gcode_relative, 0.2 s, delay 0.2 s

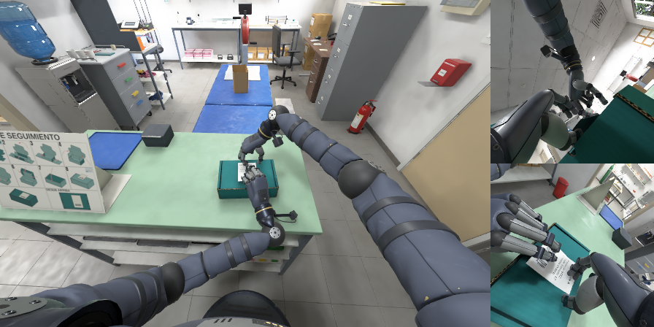R 618 19 91, 2 -11 -99, -13 99 -11, 36, tips 15 21 124, 24 72 126, 6 72 125, -10 40 66, -21 39 60. L 534 27 104, 77 53 -35, -43 3 -90, 28, tips 15 -24 124, 24 -66 126, 6 -67 125, -10 -40 66, -21 -40 59. Base. Head 5 47. Camera 128 7 600, 68 6 -73, 9 -100 0

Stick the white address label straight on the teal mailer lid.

T1 G91 G1 X0.0 Y0.0 Z0.0 A0.0 B0.0 C0.0 S38.7
T2 G91 G1 X0.0 Y0.0 Z0.0 A0.0 B0.0 C0.0 S35.3
